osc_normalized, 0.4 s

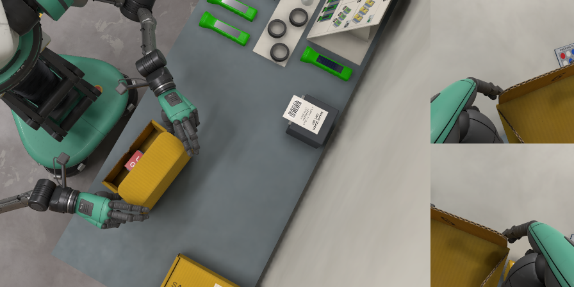R 651 -91 206, 59 49 -65, 72 6 69, 96, tips 15 -13 123, 23 106 124, 6 107 125, -10 40 66, -21 39 59. L 651 113 207, 60 -47 -65, -72 6 -70, 96, tips 16 12 123, 24 -105 125, 7 -106 126, -10 -40 66, -21 -39 60. Base. Camera 841 7 1339, -10 14 -99, 79 61 0

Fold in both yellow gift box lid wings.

[0.036, 0.021, -0.011, 0.155, 0.216, 0.237, -1.00, -0.008, 0.003, -0.005, 0.000, 0.000, 0.000, 0.000, 0.000, 0.000, 0.000, 0.000, 0.000, 0.000, 0.000, 0.000, 0.028, -0.023, -0.018, -0.142, 0.219, -0.253, -1.00, 0.000, -0.006, -0.001, 0.000, 0.000, 0.000, 0.000, 0.000, 0.000, 0.000, 0.000, 0.000, 0.000, 0.000, 0.000, 0.000, 0.000, 0.000]
